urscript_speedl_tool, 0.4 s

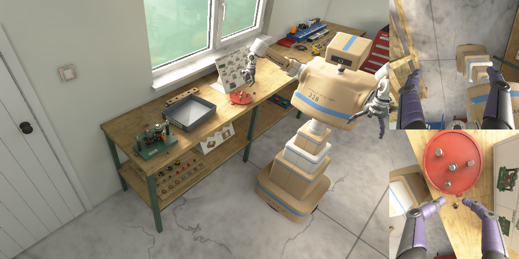R 436 1020 1710, 0 100 0, -46 0 89, 31, tips 0 -24 146, 0 24 147. L 830 783 896, 0 100 0, -68 0 73, 126, tips 0 75 146, 0 -74 147. Base. Camera 1151, 0 66 75, 100 0 0

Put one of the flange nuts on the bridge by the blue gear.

speedl(in_tool([0.001, -0.001, 0.000, 0.00, 0.00, 0.00]), a=5) # right
rq_move(192) # right
set_thumb([0.000, 0.000, 0.000]) # right
set_index([0.000, 0.000, 0.000]) # right
speedl(in_tool([0.002, -0.001, 0.001, 0.00, 0.00, 0.00]), a=5) # left
rq_move(0) # left
set_thumb([0.000, 0.000, 0.000]) # left
set_index([0.000, 0.000, 0.000]) # left
set_base([-0.188, 0.026, -0.004])
